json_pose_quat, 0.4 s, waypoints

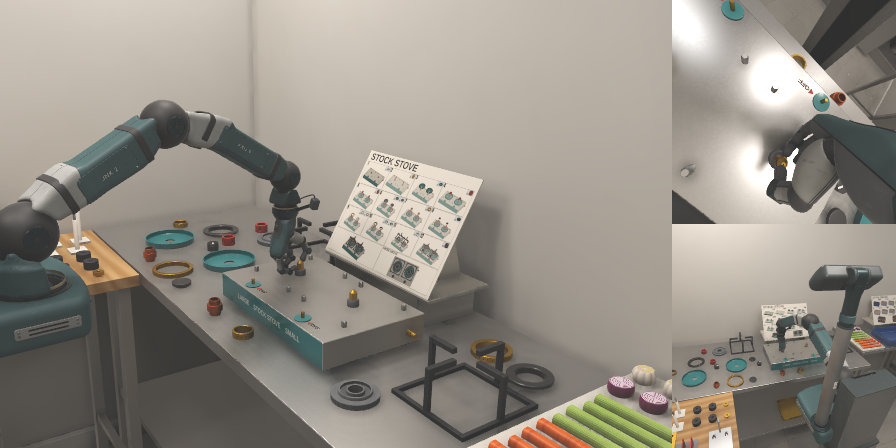R 705 72 96, 60 -2 -80, -80 2 -60, 8, tips 17 31 105, 18 63 107, 7 44 72. Base. Camera -192 -1277 695, 57 77 -29, 80 -60 1
{"arm": {"position": [0.705, 0.072, 0.096], "rotation": [0.221, -0.660, 0.681, -0.229], "gripper": 0.008, "thumb": [0.017, 0.031, 0.105], "index": [0.018, 0.063, 0.107], "middle": [0.007, 0.044, 0.072]}, "base": [0.000, 0.000, 0.000]}

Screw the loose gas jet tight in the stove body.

{"arm": {"position": [0.708, 0.070, 0.096], "rotation": [0.168, -0.504, 0.803, -0.269], "gripper": 0.005, "thumb": [0.018, 0.031, 0.105], "index": [0.019, 0.059, 0.106], "middle": [0.007, 0.044, 0.070]}}
